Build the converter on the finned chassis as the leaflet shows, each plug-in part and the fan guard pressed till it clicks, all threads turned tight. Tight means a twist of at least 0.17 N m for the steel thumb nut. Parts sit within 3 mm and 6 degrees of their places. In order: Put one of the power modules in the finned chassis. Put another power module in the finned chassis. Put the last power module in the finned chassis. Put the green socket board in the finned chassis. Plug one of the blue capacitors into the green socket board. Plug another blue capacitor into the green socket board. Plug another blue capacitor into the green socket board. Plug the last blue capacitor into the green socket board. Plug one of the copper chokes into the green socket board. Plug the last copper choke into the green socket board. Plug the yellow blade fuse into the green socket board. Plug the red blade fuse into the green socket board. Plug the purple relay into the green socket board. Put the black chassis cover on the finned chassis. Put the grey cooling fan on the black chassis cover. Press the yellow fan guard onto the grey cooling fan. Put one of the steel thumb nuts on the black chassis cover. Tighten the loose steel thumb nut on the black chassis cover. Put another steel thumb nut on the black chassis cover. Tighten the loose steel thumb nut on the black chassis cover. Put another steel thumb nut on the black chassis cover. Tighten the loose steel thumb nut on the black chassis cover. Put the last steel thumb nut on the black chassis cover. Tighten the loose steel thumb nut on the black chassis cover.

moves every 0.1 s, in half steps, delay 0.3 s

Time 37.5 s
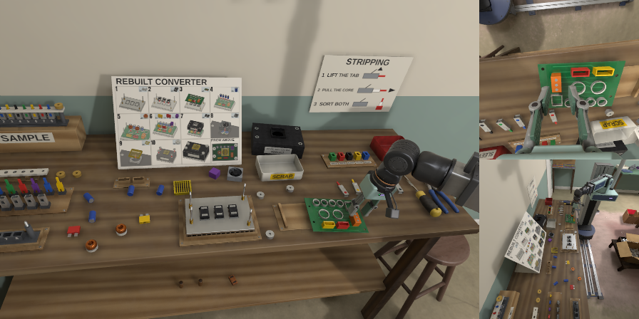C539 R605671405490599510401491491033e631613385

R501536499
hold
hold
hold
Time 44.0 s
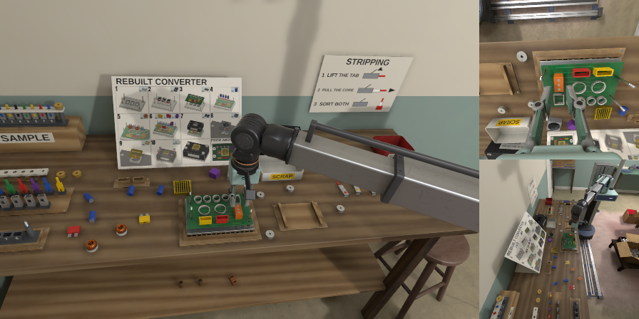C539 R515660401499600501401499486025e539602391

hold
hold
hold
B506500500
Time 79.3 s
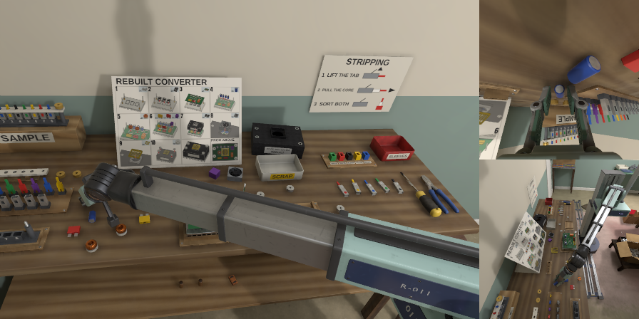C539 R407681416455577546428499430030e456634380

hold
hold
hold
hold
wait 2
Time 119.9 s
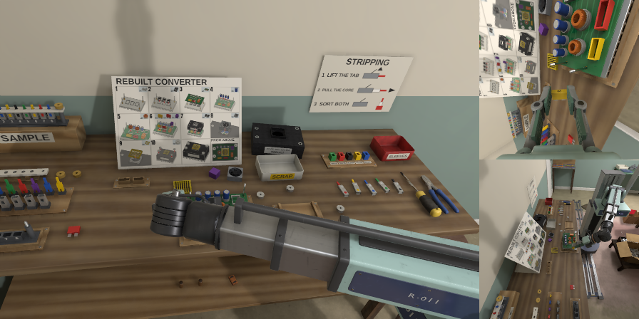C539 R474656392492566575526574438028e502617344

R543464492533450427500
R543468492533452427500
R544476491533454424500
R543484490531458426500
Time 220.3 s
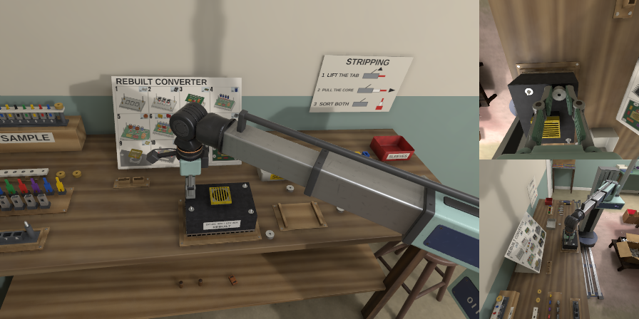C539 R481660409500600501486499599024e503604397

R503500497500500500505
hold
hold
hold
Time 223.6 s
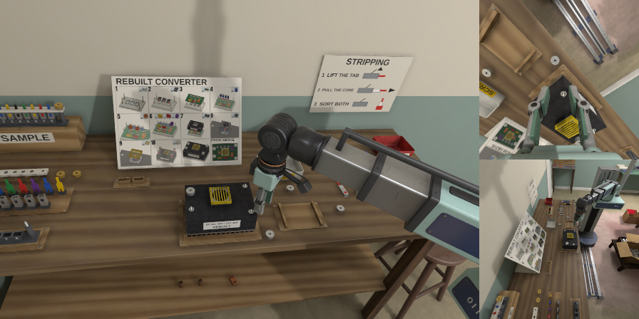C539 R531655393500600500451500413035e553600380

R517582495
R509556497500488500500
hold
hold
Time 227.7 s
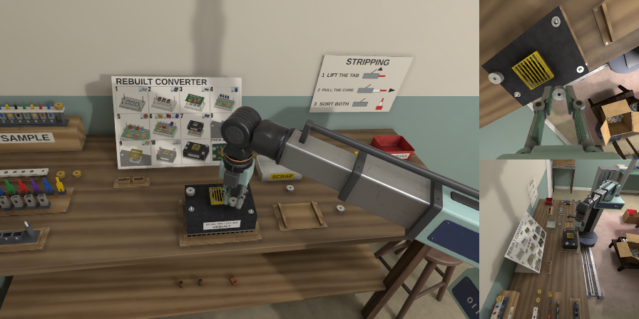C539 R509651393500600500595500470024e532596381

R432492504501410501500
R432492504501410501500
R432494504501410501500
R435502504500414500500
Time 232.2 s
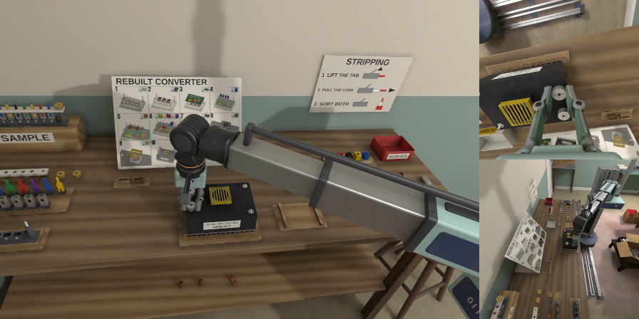C539 R483660395500600500401500512023e505604384

R500508497500666500500
R500508497500660500500
R501508499500618500500
R501508499500570500500
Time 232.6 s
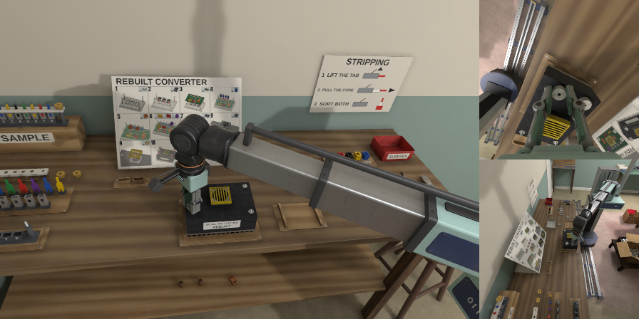C539 R483660395500600500447500585023e505604384

hold
R501508499500512500500
hold
hold
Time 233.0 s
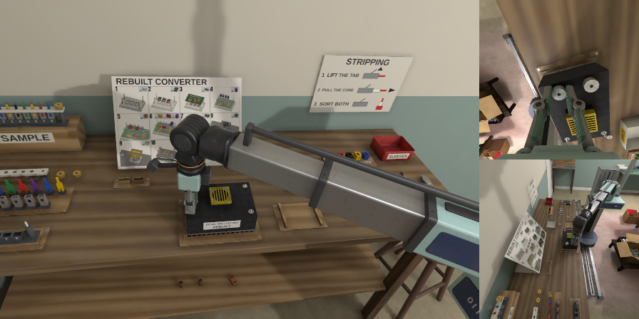C539 R483660395500600500510500600023e505604384

hold
R501508499500500500510
R501508499500500500505
hold
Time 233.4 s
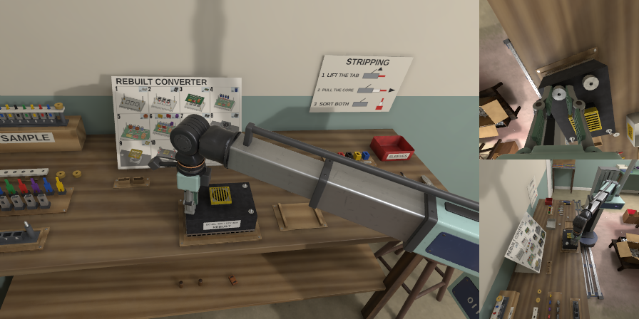C539 R483660395500600500518500598023e506604384

hold
hold
hold
R499500501500492500500
R500500500500450500500
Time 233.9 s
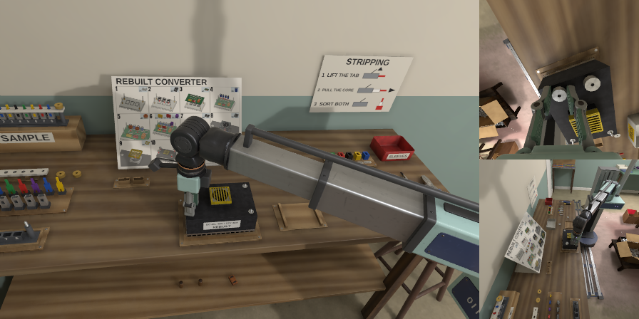C539 R483661394500600500518500598029e506605384

R500500500500404500500
R500500500500364500500
R500498500500346500500
R500498500500338500500
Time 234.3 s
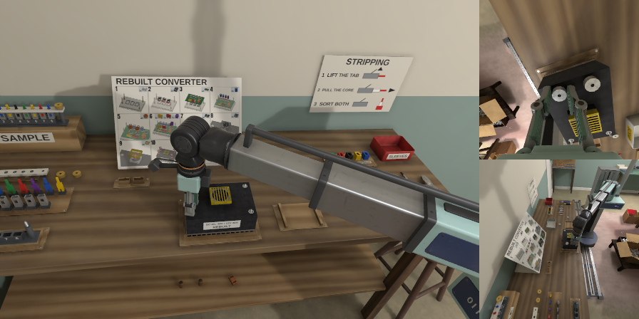C539 R483661395500600500512500599029e506605384

R500498500500336500500
R500500500500336500500
R499500501500336500500
R499500501500336500500
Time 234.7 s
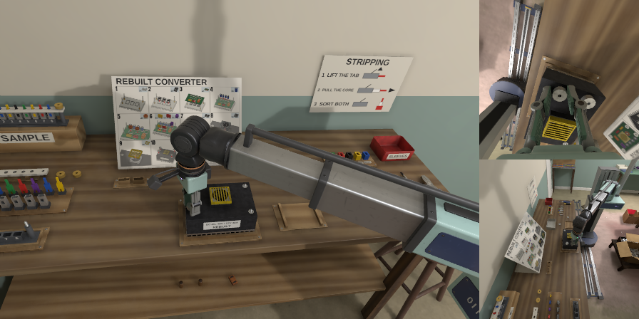C539 R483661395500600500441500581029e506604384

R499500501500334500500
R500500500500334500500
R500500500500334500500
R500500500500336500500
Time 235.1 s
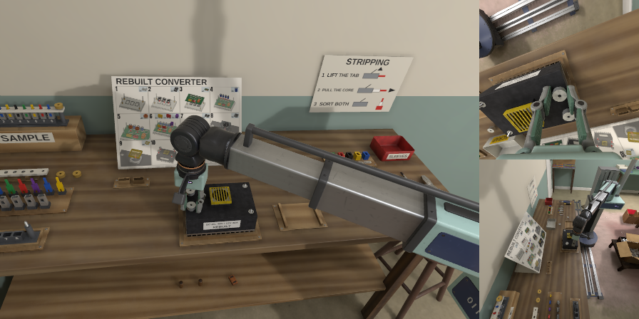C539 R483660395500600500400500505029e506604384

R500500500500336500500
R500500500500336500500
R500498500500334500500
R500498500500334500500
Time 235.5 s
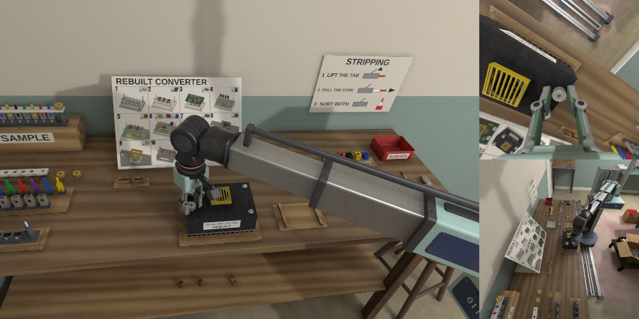C539 R483660395500600500433500426029e506604384

R500498500500334500500
R500500500500334500500
R500500500501336501500
R500500500501336501500
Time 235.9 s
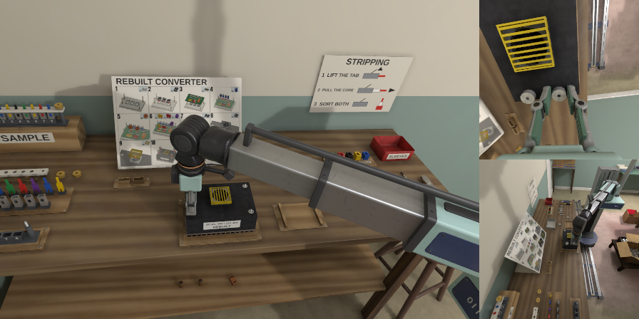C539 R483660395500600500515500401029e506604385

R500500500500336500500
R500500500500334500500
R500500500500334500500
R500500500500334500500
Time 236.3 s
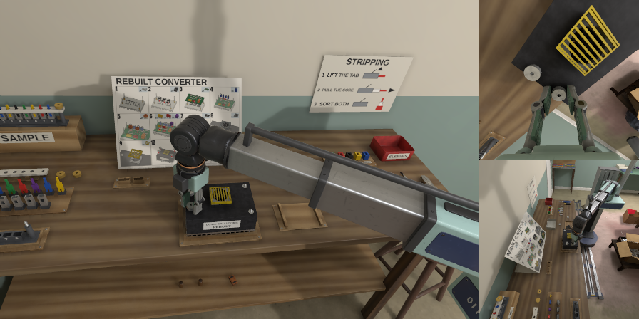C539 R483660395500600500580500440029e506604384

R501500501500344500500
R501500501500384500500
R500500500500432500471
hold
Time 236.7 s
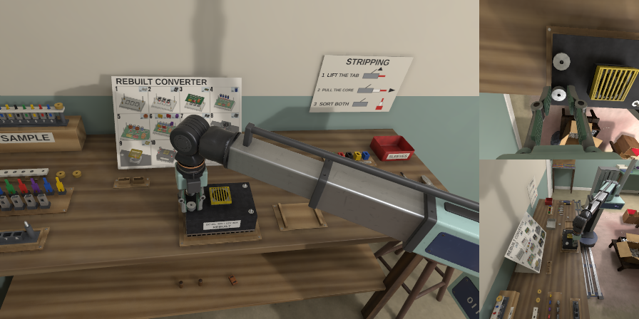C539 R483660395500600500597500524029e506604384

hold
hold
R500500500500508500500
R501500501500550500500
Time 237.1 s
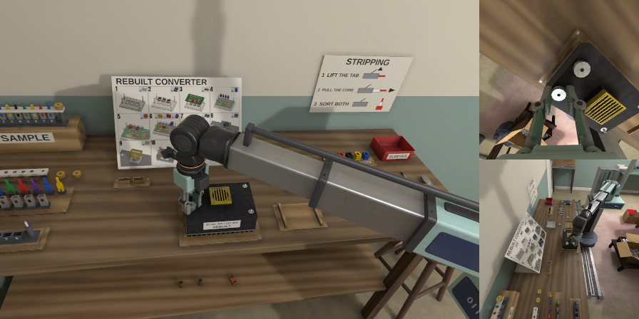C539 R483660395500600500566500575024e506604384

R501500501500598500500
R501500501500636500500
R500500500500654500500
R500500500500660500500
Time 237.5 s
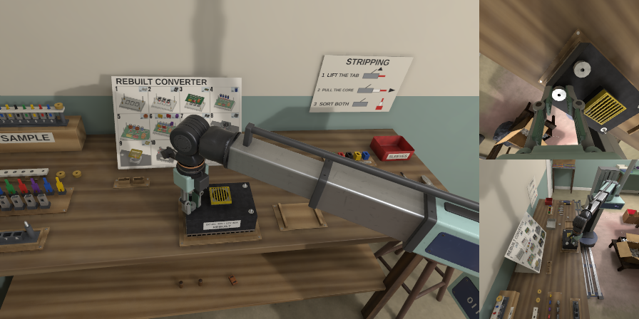C539 R483660395500600500566500575023e506604384

R501500501500664500500
R501500501500664500500
R501500501500666500500
R501500501500666500500
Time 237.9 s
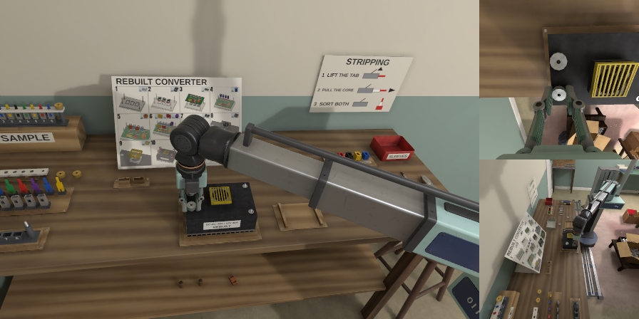C539 R483660395500600500600500505023e506604384

R501500501500666500500
R501500501500666500500
R501500501500664500500
R501498501500664500500
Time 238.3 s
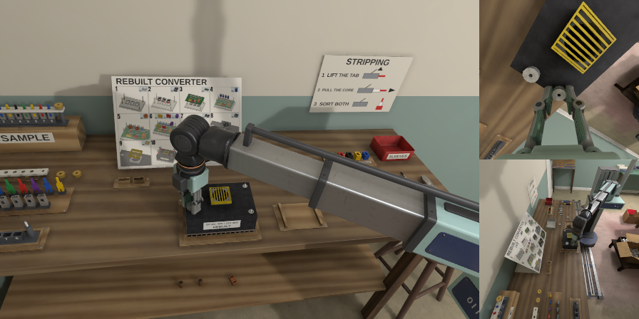C539 R483660395500600500567500426023e506604384

R501498501500664500500
R501498501500666500500
R501498501500666500500
R501498501500666500500
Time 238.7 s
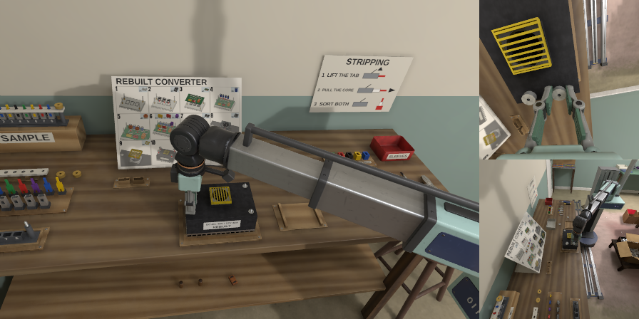C539 R483660395500600500485500401023e506604384

R501498501500666500500
R500498500500666500500
R500498500500666500500
R500498500500664500500
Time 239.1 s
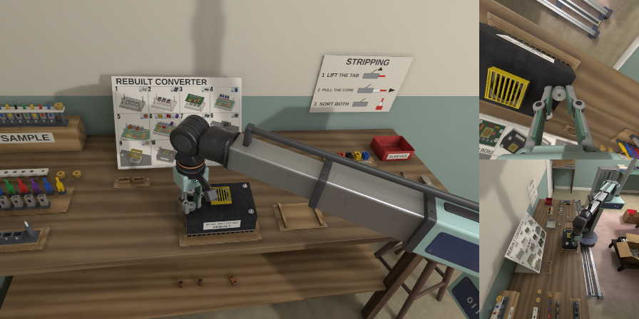C539 R483660395500600500414500449023e506604384

R500498500500664500500
R500498500500664500500
R500498500500666500500
R500498500500666500500
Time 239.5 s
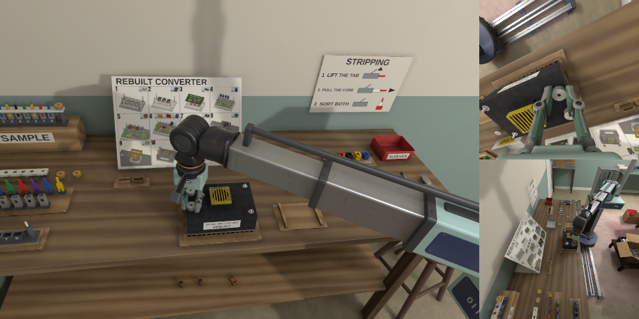C539 R483660395500600500406500535023e506604384

R500498500500658500500
R500498500500616500500
R500498500500568500500
hold
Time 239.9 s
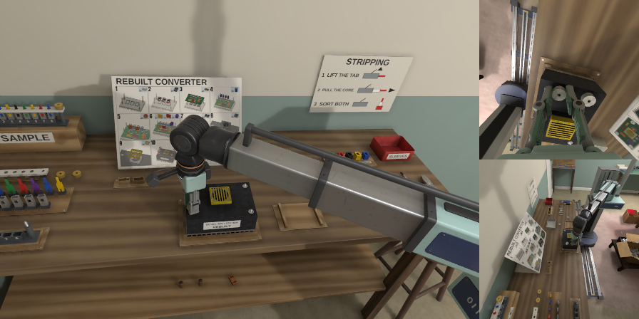C539 R483660395500600500468500595023e506604384

hold
hold
hold
R500498500500500500510
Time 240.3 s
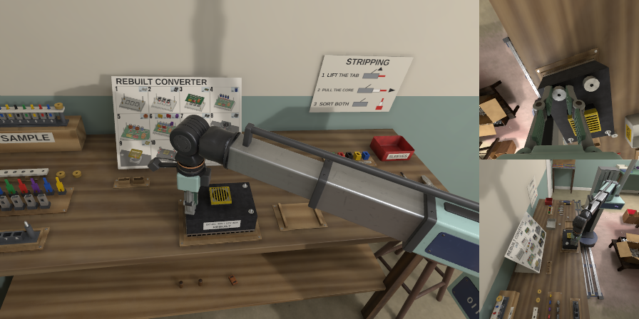C539 R483660395500600500517500599023e506604384

R500498500500500500506
hold
hold
R500500500500492500500
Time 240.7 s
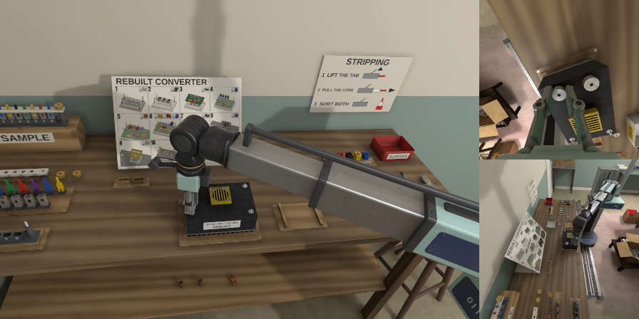C539 R483660395500600500518500598024e506604384

R500500500500450500500
R500500500500404500500
R500500500500364500500
R500500500500346500500
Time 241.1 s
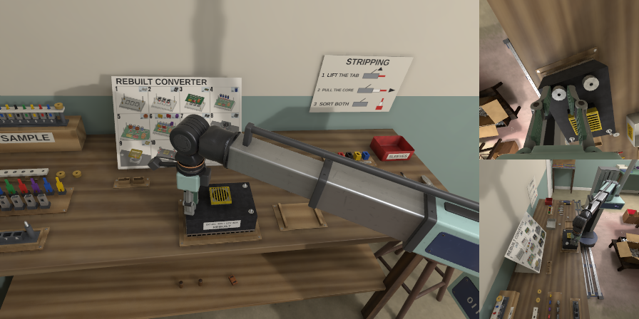C539 R483660395500600500518500598029e505604384

R500500500500338500500
R500500500500336500500
R500500500500336500500
R500500500500336500500
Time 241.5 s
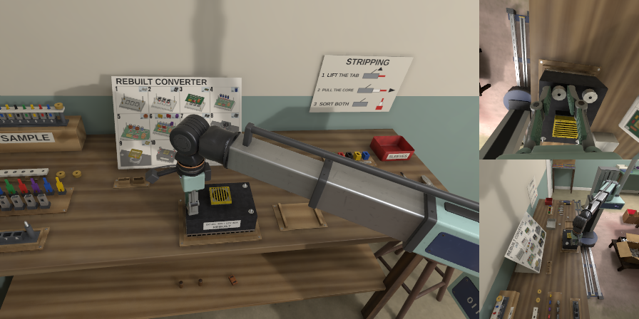C539 R483660395500600500470500595029e506604384

R500500500500336500500
R500500500500334500500
R500500500500334500500
R500500500500334500500
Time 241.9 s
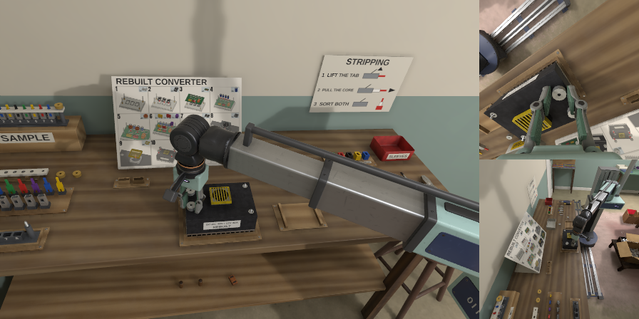C539 R483660395500600500404500527029e506604384

R500500500500336500500
R500500500500336500500
R500500500500336500500
R500500500500334500500
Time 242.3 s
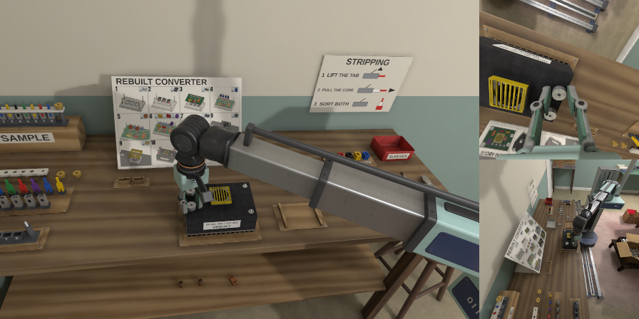C539 R483660395500600500418500442029e506604384

R500500500500334500500
R500498500500334500500
R500498500500336500500
R500498500500336500500
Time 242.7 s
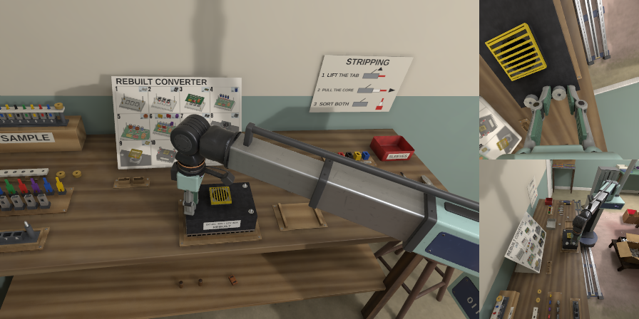C539 R483660395500600500493500400029e506604385

R500500500500336500500
R500500500501334501500
R500500500501334501500
R500500500501334501500
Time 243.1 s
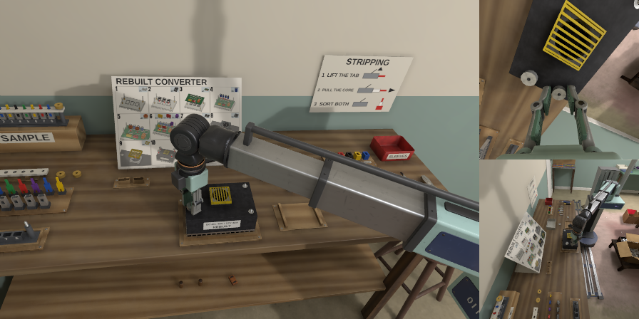C539 R483660395500600499573500431029e506604385

R500500500500334500500
R500500500500344500500
R500500500500384500500
R500500500500432500471
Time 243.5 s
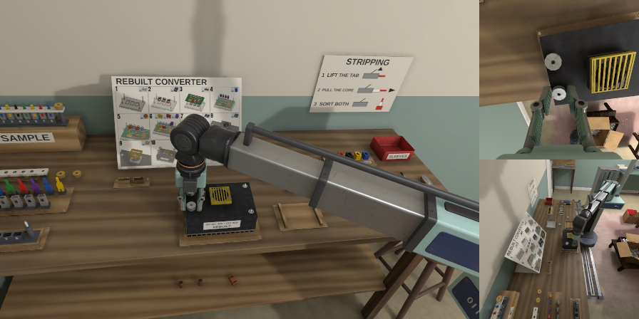C539 R483660395500600500600500502029e506604384

hold
hold
hold
R501500501500508500500
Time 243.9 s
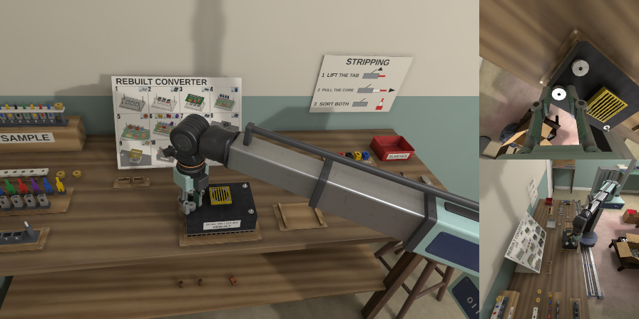C539 R483660395500600500568500573029e506604385

R501500501500550500500
R501500501500598500500
R500500500500636500500
R500500500500654500500
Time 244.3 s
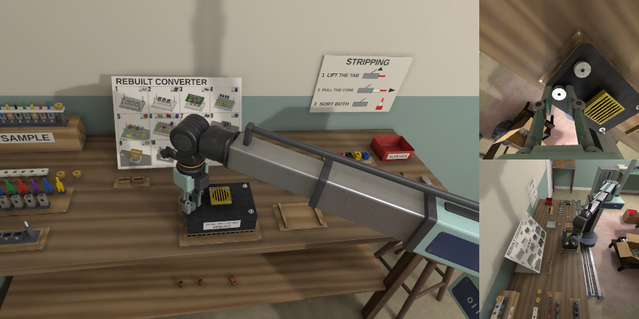C539 R483660395500600500565500576024e506604385

R500500500500660500500
R500500500500664500500
R501500501500666500500
R501500501500666500500
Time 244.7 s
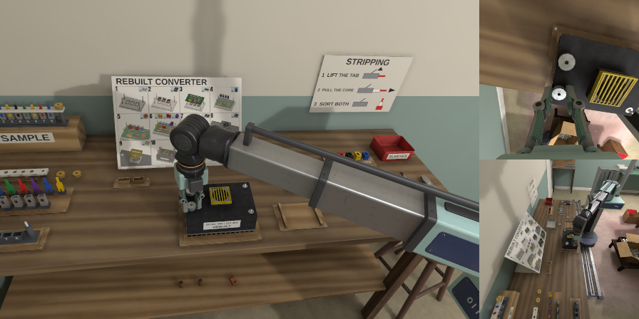C539 R483660395500600500593500536024e506604384

R501500501500666500500
R501500501500664500500
R501500501500664500500
R501500501500664500500
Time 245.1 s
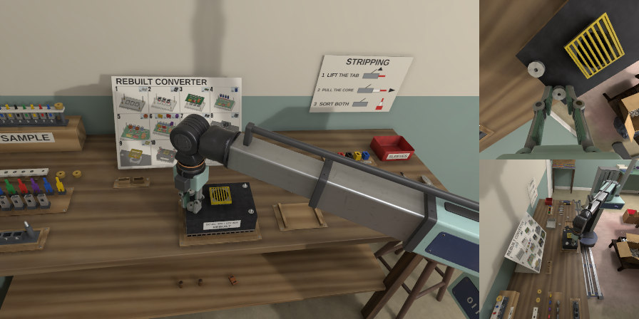C539 R483660395500600500588500452024e506604384

R501500501500666500500
R501500501500666500500
R501500501500666500500
R501500501500666500500
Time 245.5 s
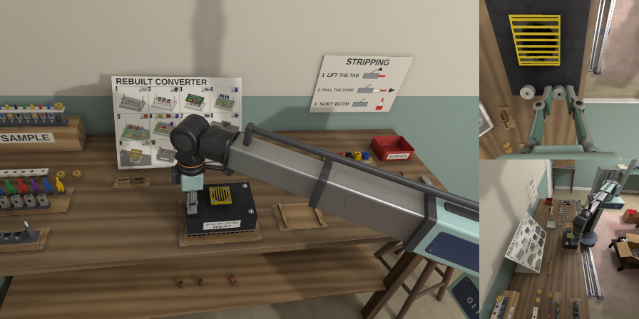C539 R483660395500600500507500400024e506604384

R501500501500666500500
R501500501500666500500
R501500501500664500500
R501500501500664500500
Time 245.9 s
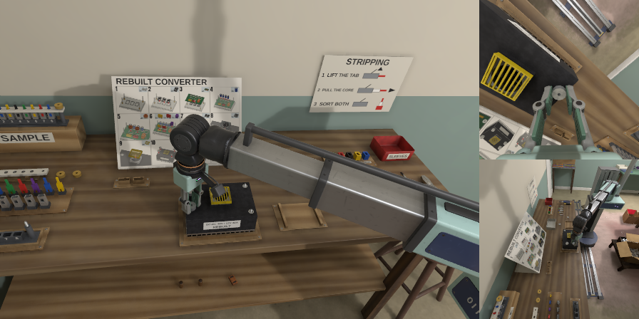C539 R483660395500600500435500424024e506604384

R501500501500664500500
R500500500500666500500
R500500500500666500500
R500498500500666500500
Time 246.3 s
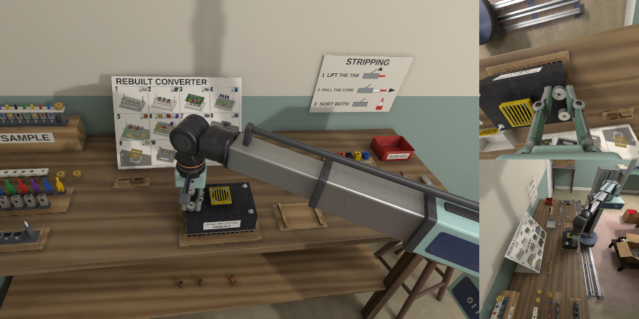C539 R483660395500600500401500513024e506604384

R501498501500666500500
R501498501500656500500
R501498501500616500500
R500498500500568500500
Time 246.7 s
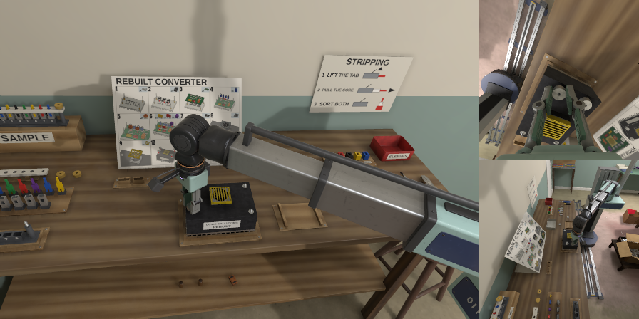C539 R483660395500600500448500585024e505604384

hold
hold
hold
hold
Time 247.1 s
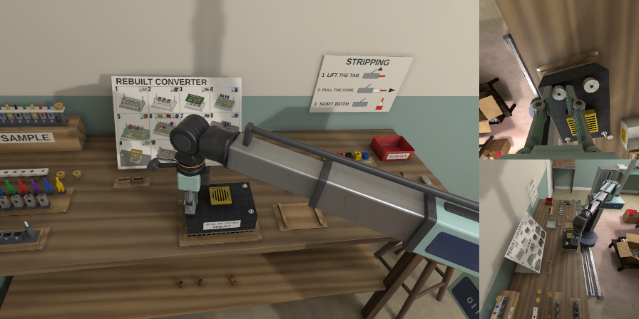C539 R483660395500600500514500599024e506604385

R501498501500500500510
R501498501500500500505
hold
hold
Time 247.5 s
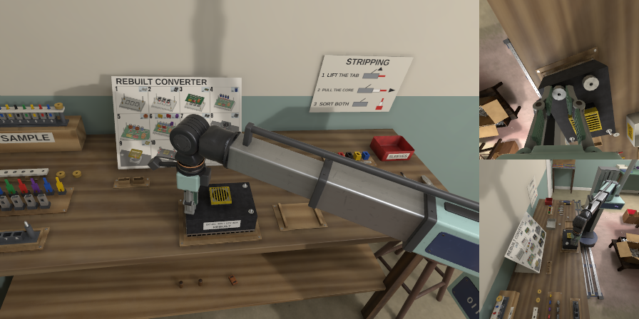C539 R483660395500600500518500598024e506604384

R499502499500492500500
R499502499500450500500
R500502500500402500500
R500500500500364500500
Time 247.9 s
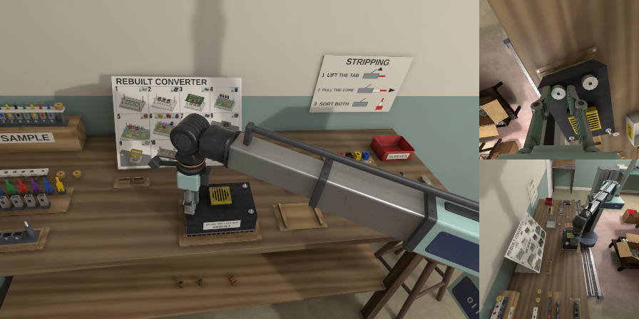C539 R483660395500600500518500598029e506603385

R500500500500346500500
R500500500500340500500
R500500500500336500500
R500500500500336500500
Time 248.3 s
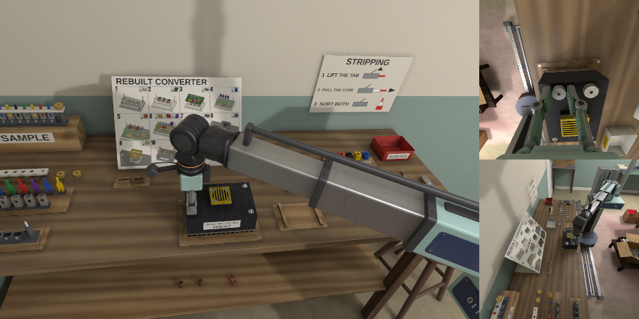C539 R483660395500600500479500598029e506604384

R500500500500334500500
R500500500500336500500
R500500500500334500500
R500500500500336500500
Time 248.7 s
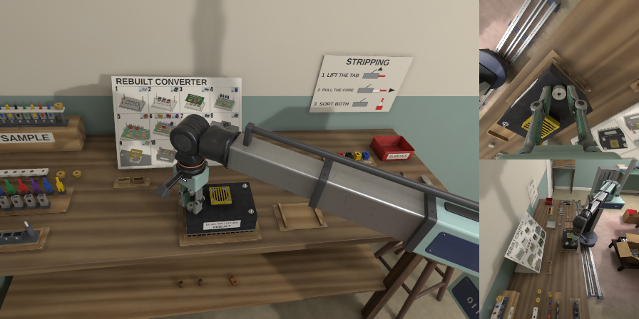C539 R483660395500600500412500547029e506604384

R500500500500334500500
R500500500500336500500
R500500500500334500500
R500500500500336500500
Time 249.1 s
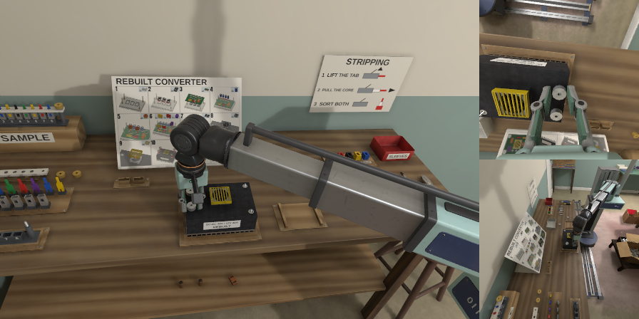C539 R483660395500600500408500462029e506604384

R500500500500334500500
R500502500500336500500
R500502500500334500500
R500502500500336500500
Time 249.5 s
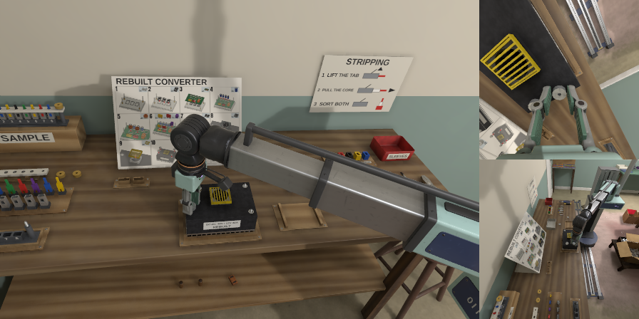C539 R483660395500600500471500404029e506604385

R500500500500334500500
R500500500500336500500
R500500500500334500500
R500500500501336501500
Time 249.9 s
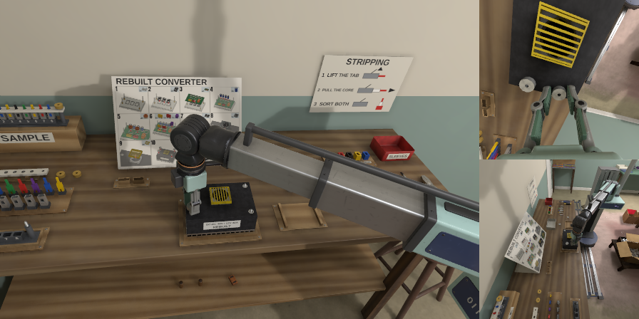C539 R483660395500600500556500417029e506604385

R500500500501334501500
R500500500500336500500
R500500500500342500500
R500500500500384500500
